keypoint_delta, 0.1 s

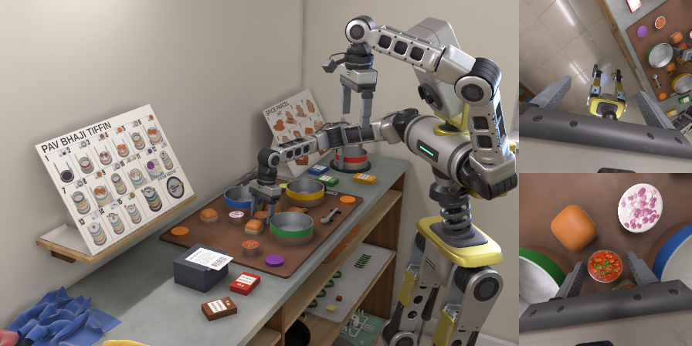R 5 901 1777, -12 99 -11, -66 0 75, 70. L 236 421 1381, 0 100 0, -25 0 97, 110. Base. Camera 928, 0 38 92, 100 0 0

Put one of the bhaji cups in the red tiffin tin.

R500500500474500530527500470 B500500500
